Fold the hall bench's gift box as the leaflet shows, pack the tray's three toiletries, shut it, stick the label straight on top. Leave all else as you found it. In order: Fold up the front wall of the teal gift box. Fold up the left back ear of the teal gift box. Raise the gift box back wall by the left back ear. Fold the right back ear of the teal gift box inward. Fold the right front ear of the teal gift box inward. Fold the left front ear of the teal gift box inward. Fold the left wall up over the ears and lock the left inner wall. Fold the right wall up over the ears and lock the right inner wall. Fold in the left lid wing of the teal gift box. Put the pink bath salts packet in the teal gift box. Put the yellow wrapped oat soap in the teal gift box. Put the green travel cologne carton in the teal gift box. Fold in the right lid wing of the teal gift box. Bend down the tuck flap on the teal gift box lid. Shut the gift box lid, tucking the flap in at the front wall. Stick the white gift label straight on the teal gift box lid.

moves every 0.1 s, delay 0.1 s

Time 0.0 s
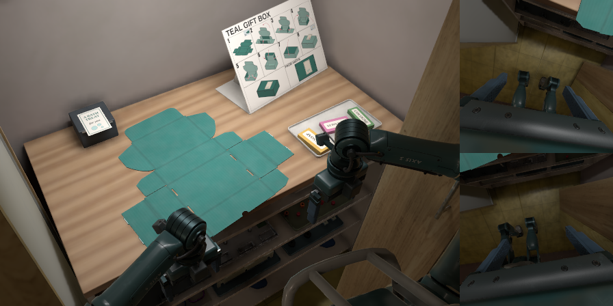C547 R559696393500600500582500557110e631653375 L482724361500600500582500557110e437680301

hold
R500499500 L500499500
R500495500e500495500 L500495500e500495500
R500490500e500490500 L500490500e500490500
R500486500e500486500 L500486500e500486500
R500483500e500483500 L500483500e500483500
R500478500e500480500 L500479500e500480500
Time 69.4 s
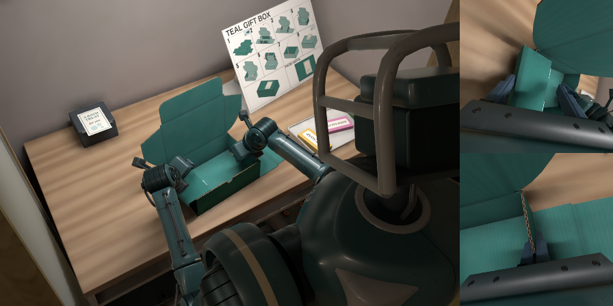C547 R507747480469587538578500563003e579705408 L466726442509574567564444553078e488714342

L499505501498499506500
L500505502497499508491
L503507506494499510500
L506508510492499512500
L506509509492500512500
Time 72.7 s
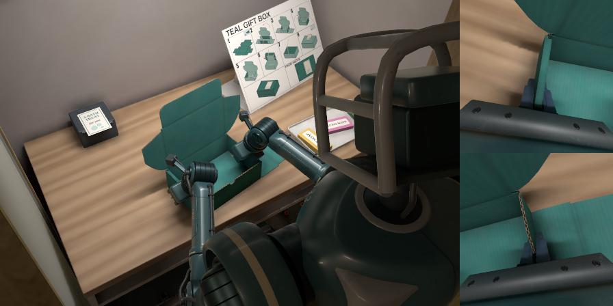C547 R507747479469588537577501564003e580706408 L465744440466586538576501565010e489713346

L500523497
L500524497500499503510
L499531497500499503504
L499537497
L499538497
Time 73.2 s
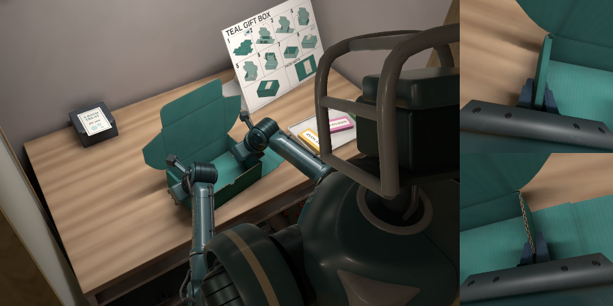C547 R508747478469587537577501564003e580705408 L465745440466586539577501564016e489713346

hold
R498504503499500500500 L498503503500500500500
hold
hold
hold
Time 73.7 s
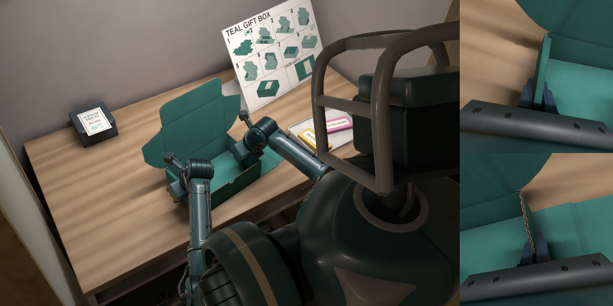C547 R507747479469588537577501564003e580706408 L465745441470588537577500563014e488712348

hold
R500504500500500500490 L501498498499499499500
L503492495497498496500
L504485495497498495500
R501503500500500500523 L504485496496498495486
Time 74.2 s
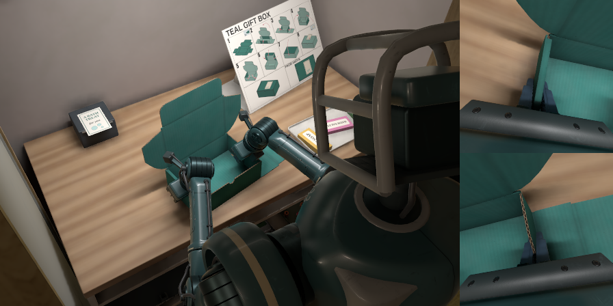C547 R507747479469588537577500564003e580706408 L466742439471589535576499565014e489712348

R502498501 L502492498
R503489501501499500500 L501499499
R502471500
R503457499499499499500 L500501500
R510455502498499498500 L500502500
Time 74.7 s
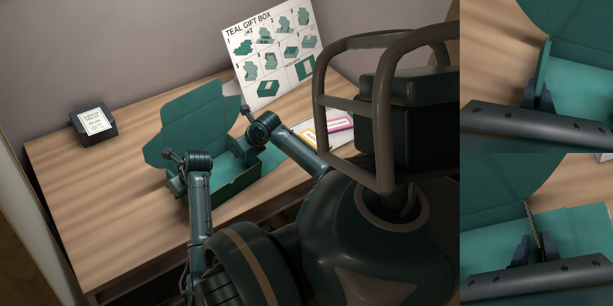C547 R508738479469587537576500565026e581706409 L467739438474591532575498566009e489711350

R519464507497500498500 L500503500
R530480515496500497500
R539496522495500496474
R541510527495500496500
R537518529495500495500
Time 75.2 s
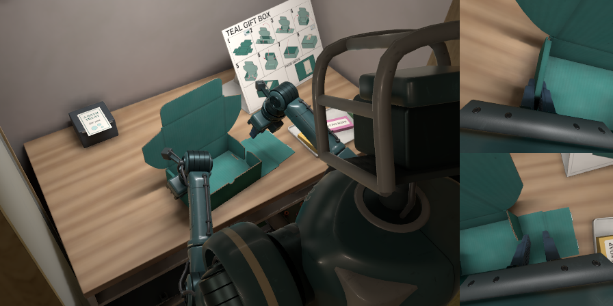C547 R523726486473591531576500565021e584702416 L467739438474591532575498566009e489711350

R532524531494500495500
R529528531493500495500
R528529532494500495500
R526527530495500495500
R516517517497500496500
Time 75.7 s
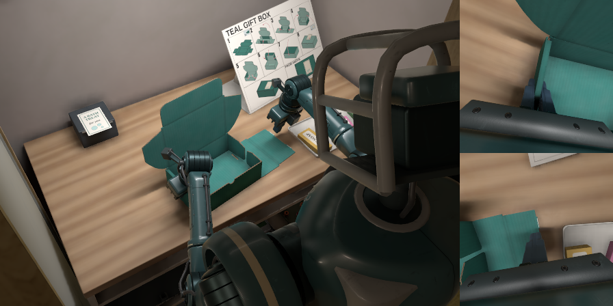C547 R540740504482596520576500565000e588693427 L467739438474591532575498566009e489711350

R506506505
hold
hold
R499505500499501500500 L500503500500500500510
R498510499 L500503500500500500505
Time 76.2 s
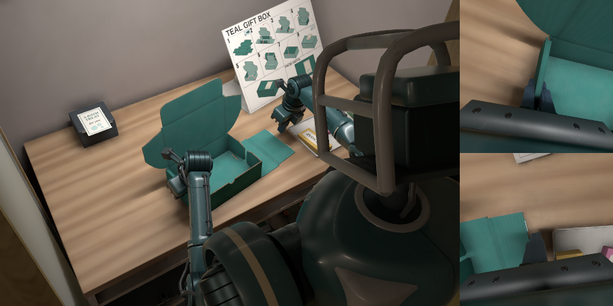C547 R543743506485597518576500565000e587689430 L467739439474591532575498566009e489711350

R498511499
R499510498 L500500500500500500500
R499506499
hold
hold
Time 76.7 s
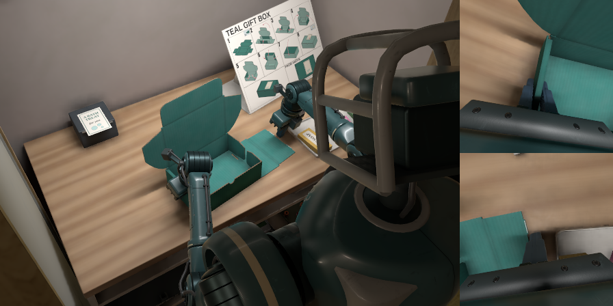C547 R543748506485597517576500565000e586689430 L467740438474591532575498566014e489711350

R500500500
hold
hold
L500499499
R500500501
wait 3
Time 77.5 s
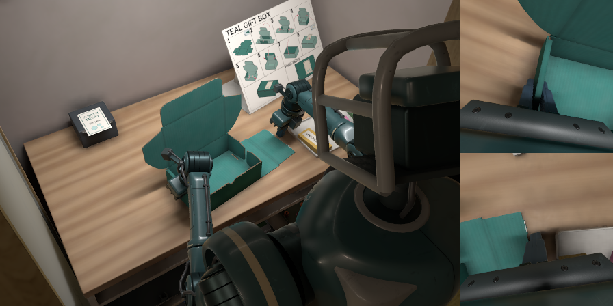C547 R543748506485597517576500565000e586688430 L467740438474591532575498566014e489711349

L500500500500500500486
hold
hold
hold
L500500499501500499500
L499500499502500497500
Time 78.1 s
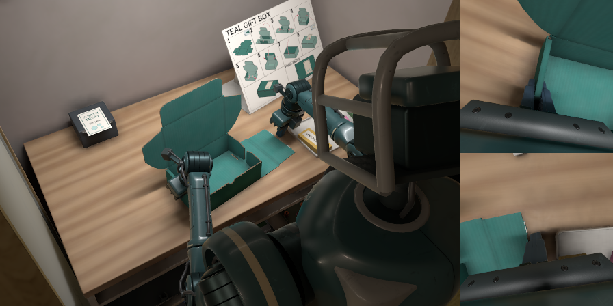C547 R543748506485597517576500565000e586688430 L467740438474591532575498566009e489711349

R499500499 L499500499503500497500
R498500498 L499500500502500498500
R496500497
R494501495
R493496494498501503500
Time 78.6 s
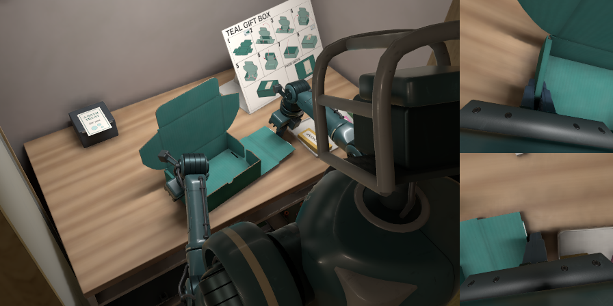C547 R542748505485597518576500565000e586689430 L467740438477591534575494566009e489712348

R495487495495501509500
R493481494493500515500
R491482491493500516500
R487485489492501516500
R483487486492501516500 L503500502500500500500
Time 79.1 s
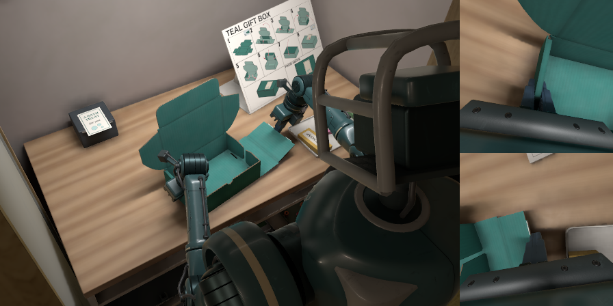C547 R538741502468594510575519563000e588691429 L466740438477591534575495566009e489712348

R481490484492501516500 L504500503499500501500
R482495484492501515500 L504500503500500500500
R484505486492501514500 L503500502500500500500
R488517490493502513500
R490523492495501510500
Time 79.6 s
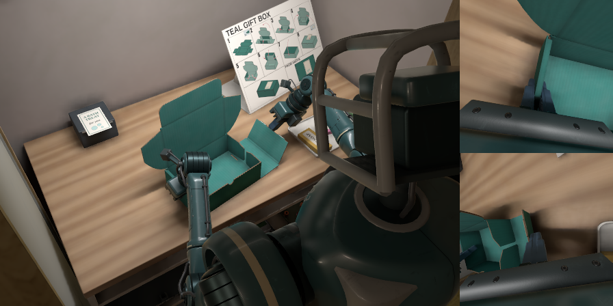C547 R530737495443582498567548557000e588694426 L467740438474591532575498566009e489711349

R492528492496500505500
R492530490496499502500 L505501505
hold
R498498500
R497490498
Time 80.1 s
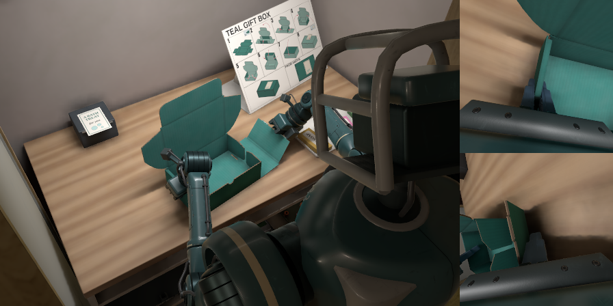C547 R527747493435576493562558552000e587694426 L467740438474591532575498566009e489711349

R495484497501501500515
R492476495502502501500
R487473489503502502523
R483476485503501502500 L502500501500500500500
R478482482502501502500
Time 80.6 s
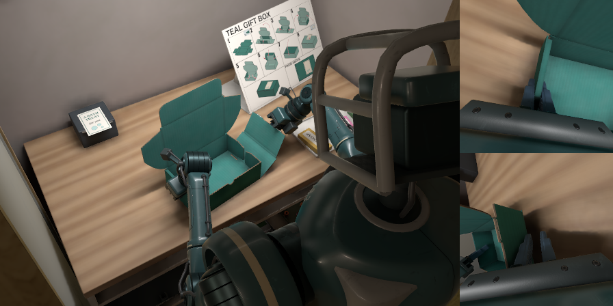C547 R525737491434575497563557552021e587698422 L467740438474591532575498566009e489711349

R475488480502502502500
R474492479503502501521
R475495479504501500500
R479496482507501497521
R480498482510501493500 L502500501
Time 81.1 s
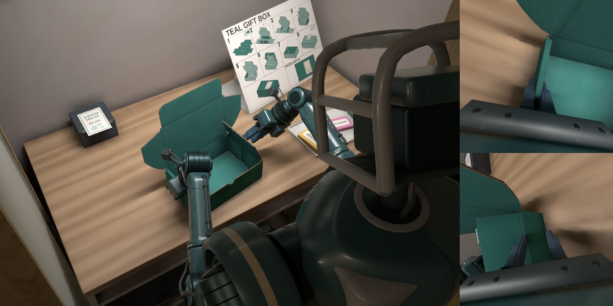C547 R513730481434575502564555553042e582703413 L467740438475591532575498566009e489711349

R483503485512500489506
R488506490512500488500
R494508495512500487500
R497509498512500486500
R499513499512500486496
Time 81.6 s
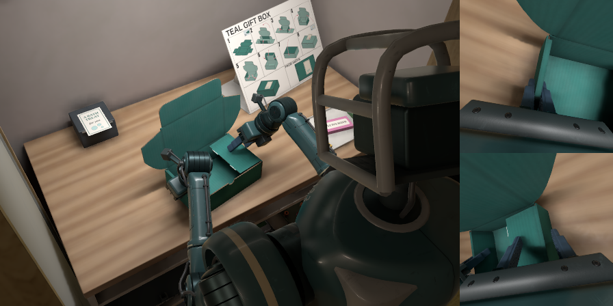C547 R506731475449583520573530562057e580706407 L467740438474591532575499566009e489711349

R500518500512500486500
R502523500507500486500
R504529498498499486500
R507527499494499488500
R508517501495500493500
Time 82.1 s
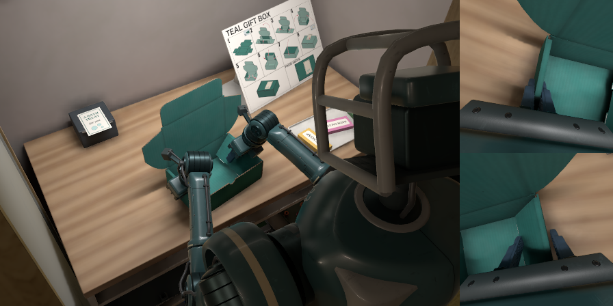C547 R506741474470590531576503565053e577705407 L467740438474591532575498566009e489711349

R508508502498500497460
R507503504499500498460
R506502505499500499460
R506500505499500499460
R507500504
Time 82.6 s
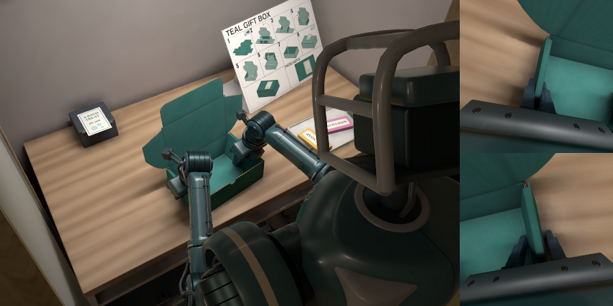C547 R509746475477594526576501565037e577703409 L468740438475591532576498565009e489711349

R505500503
hold
hold
hold
hold
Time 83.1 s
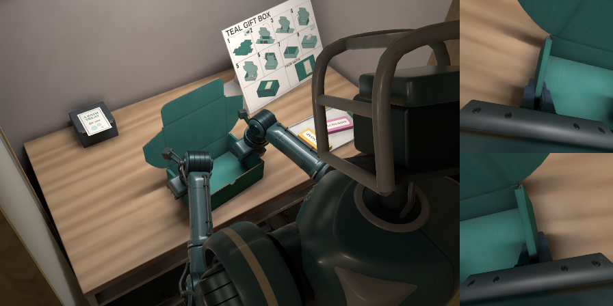C547 R511746476478594526576500565009e577703410 L468740438475591532576498565009e489711349

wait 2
R501497500506500503509 L498500499500499500509
R502495500511501506500
R503495500514500507500
R502498501513500505509
R501504502509500503500 L498502498498498500509
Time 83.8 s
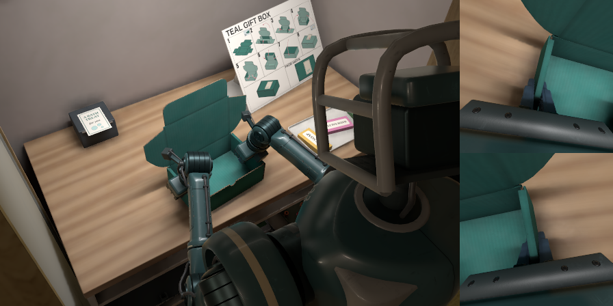C547 R512745475473589536577498564011e581708405 L467739439475591534576497565010e489712349

R501512502
R502518501
R502523501 L498502500
R503523501 L498501501
R503523501504501501510
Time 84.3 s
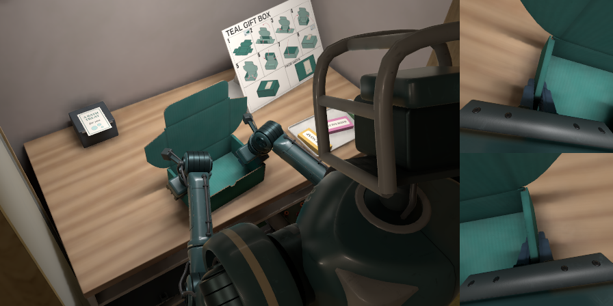C547 R511746475471587539576496565011e582708404 L468740438475592532576498565011e489711349

R504528501505501502504
R503535500
R504537499
R504537500502502501500
R499503503500500500500 L499503503499500500500
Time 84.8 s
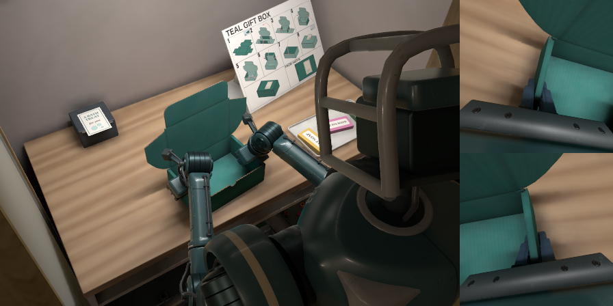C547 R511746476470587540576496565015e582708404 L468739437475591532575498566010e489711350

hold
hold
L501501499500500500509
hold
hold
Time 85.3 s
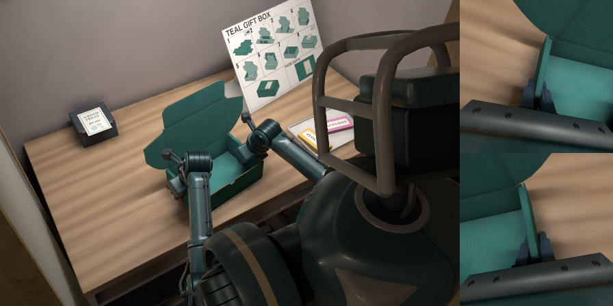C547 R510746476471588538576496565015e582708405 L467740438475591531575498566010e489711350

Le494498499
L499501500e483496498
Le476494498
Le473492498
L498501500e478493499
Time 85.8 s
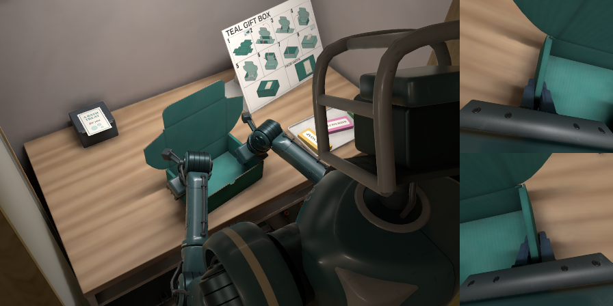C547 R510746476471587539576496565015e582708405 L468740438475591532576498565010e483710349

Le488496499
hold
hold
R501509498501501504494 L498501499499499500490
R502512496501501507500 L498500499499499500516
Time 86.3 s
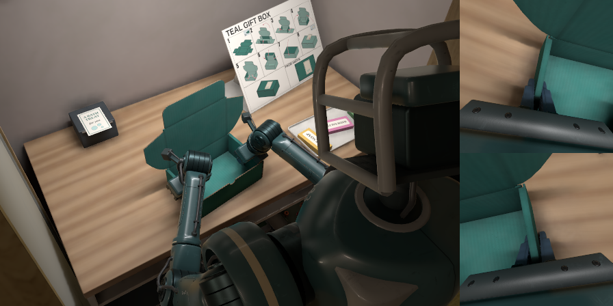C547 R510745476471587540576496565015e582708405 L468740438475591532576498565010e477708348

R504513496 L499498500500500500500
R503514498502500502500 L499491501500500499500
L501473500501500500500
L500457498502501502500
L490460492506503505500
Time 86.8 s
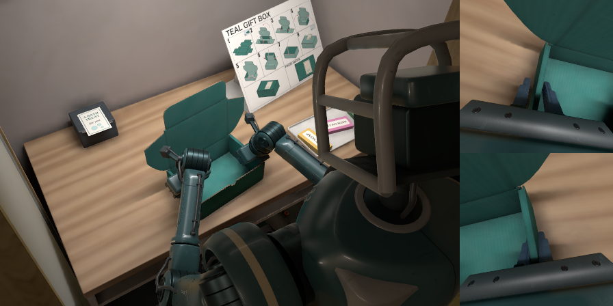C547 R511745475467586540577500564010e583709403 L467736438476591533576497565026e476707349

L477472488510505507474
L466482488512507508500
L462485494512508509500
L459487503513509509500
L457490511513509508500
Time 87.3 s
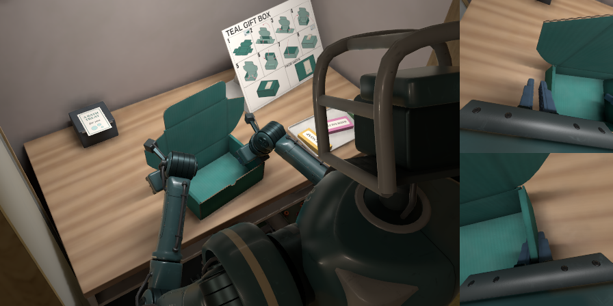C547 R511745475467586540577500564010e583709403 L455718432468579552583497556007e467707337

L460491518514508508500
L469492523514507508500
L489495525511504506500
L507498523507500504500
L519501511503493502500
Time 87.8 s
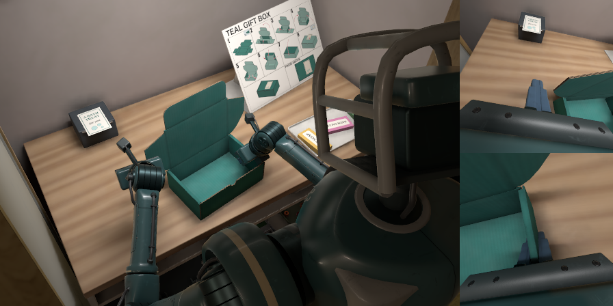C547 R511745475467586540577500564010e583709403 L437713440466560572590498544000e460705331

L523502497501485500500
L524501491500482500500
L526501493499483500500
L528501496499485499500
L532500500500489499500
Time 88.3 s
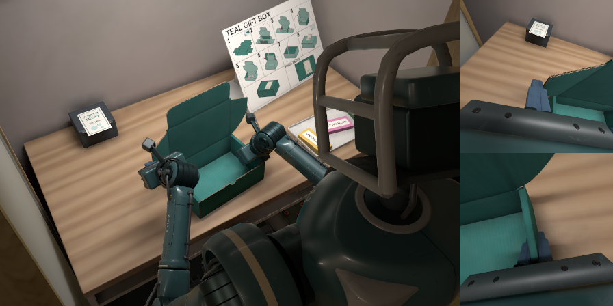C547 R511745476468586541578499563010e583709403 L448712440447556564576498565000e474711336

L532496508e518501516
R498514497 L530494516499501500500
L525494523499506500500
L520497529500508500500
L514499532500506500500
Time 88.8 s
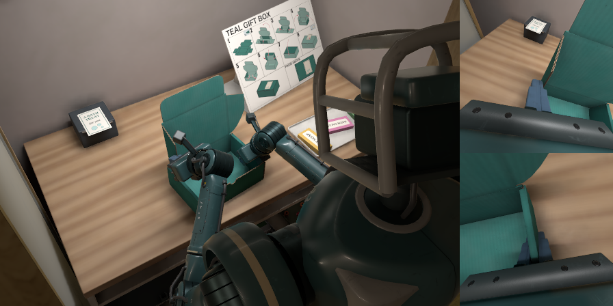C547 R511745476468585541578499563010e584709403 L462710443443557559571498570000e484712345

L508500534500503499500
L500500534
L493500531
L493500519
hold
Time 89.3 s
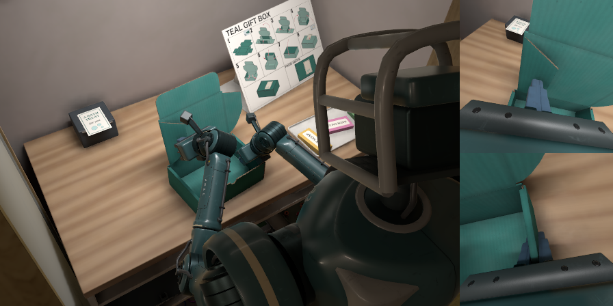C547 R511745476467585540577500563010e584709403 L467709460448557563576497565000e486705358

hold
L502502499
L515502488497500498500
L530501475493501494500e509508492
L531500464492501493500e508510487
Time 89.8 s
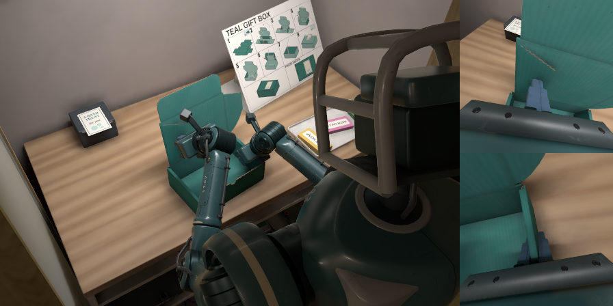C547 R511745476468585541577499563010e584709403 L468709460448558563576497565000e487706358

L523501457492500494500
L517501453492500494500
L515500456492500494500
L509501473494500496500
L503502491
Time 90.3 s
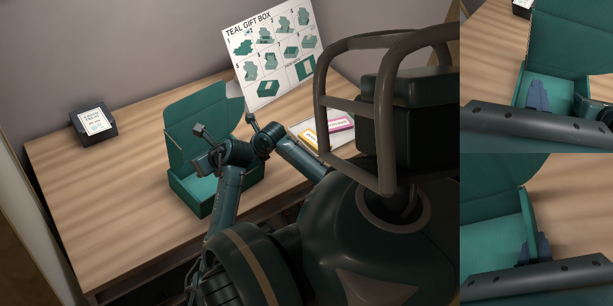C547 R511745476467585540577499564010e584709403 L481708438457572555576497565000e491712349

hold
hold
hold
hold
L499502502
hold
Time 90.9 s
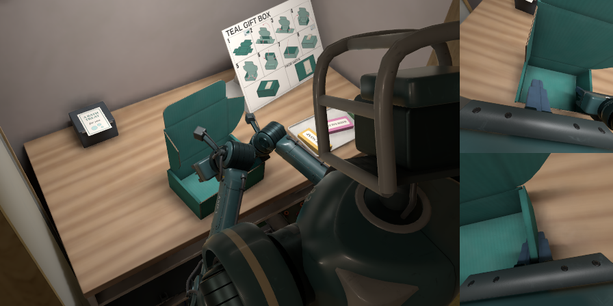C547 R511745476467585540577499564010e584709403 L482708435458574553576497565000e491712348

hold
L500501502
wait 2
R501509499 L497506489501506501540
R499506500 L494510475503512501540
R492505507 L493511469503514502540
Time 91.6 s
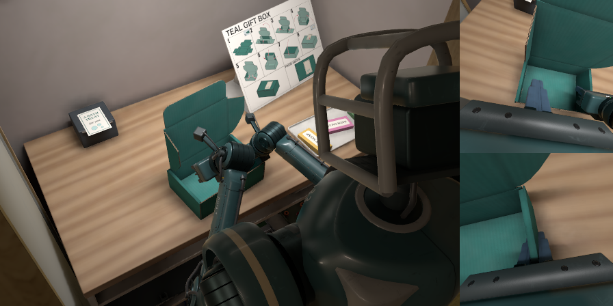C547 R511745476467585540577500564010e584709403 L481709434459573555578498562003e490713345

R484505515 L494510472503513502540
R481505520 L496507484502508501540
R480505521501501502500 L499503495500502500540
R480505521 L500501501499500500540
R480505520 L500501502500500500540
